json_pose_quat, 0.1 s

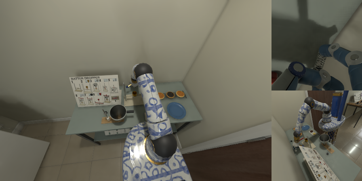R 690 11 37, 41 -3 -91, 91 -9 41, 35, tips 0 28 102, 17 3 146, -27 16 148. Base. Camera 14 135 805, 61 -13 -78, -21 -98 0
{"arm": {"position": [0.690, 0.011, 0.037], "rotation": [0.153, 0.724, 0.656, 0.146], "gripper": 0.035, "thumb": [0.000, 0.028, 0.102], "index": [0.017, 0.003, 0.146], "middle": [-0.027, 0.016, 0.148]}, "base": [0.000, 0.000, 0.000]}

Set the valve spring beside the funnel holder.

{"arm": {"position": [0.683, 0.012, 0.044], "rotation": [0.152, 0.725, 0.656, 0.144], "gripper": 0.034, "thumb": [0.000, 0.028, 0.103], "index": [0.015, 0.011, 0.146], "middle": [-0.024, 0.016, 0.148]}}
